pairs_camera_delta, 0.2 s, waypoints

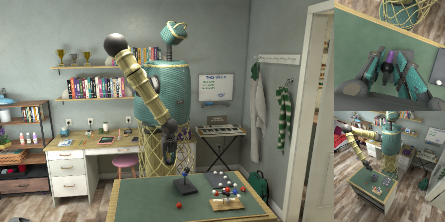R 12 276 1303, -1 85 53, 99 -8 14, 28. Camera 769, -1 -97 -25

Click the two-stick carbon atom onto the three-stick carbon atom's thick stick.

position x=+75 y=-28 z=+3 rotation rx=-10.0 ry=-8.3 rz=-3.1 grip=-28
